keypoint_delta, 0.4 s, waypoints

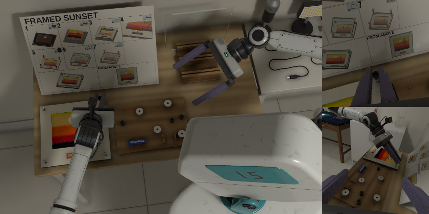R 80 1153 559, -81 44 -38, -42 0 91, 128. L -209 1267 562, 1 64 77, 100 0 -1, 15. Base. Camera 2131, 0 92 38, 100 0 0

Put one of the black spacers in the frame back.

R500500500 L499507500496501499505501499 B500500500
